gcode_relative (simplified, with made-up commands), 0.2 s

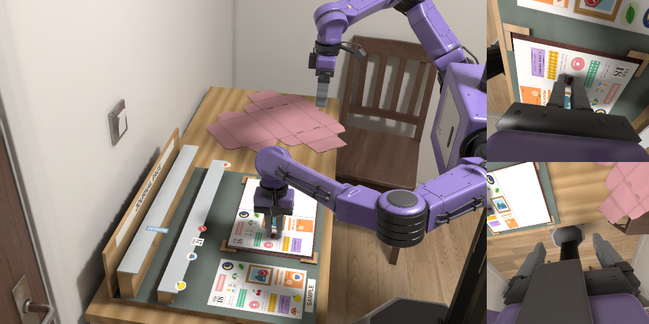R 459 -80 285, 0 0 -100, 0 -100 0, 94. L 540 246 45, -6 1 -100, 100 0 -6, 16. Base. Camera 455 1256 919, 14 -82 -55, -98 -18 2

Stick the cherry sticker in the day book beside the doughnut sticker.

T2 G91 G1 X-5.4 Y0.7 Z-0.9 A-0.2 B0.5 C0.0 S16.0
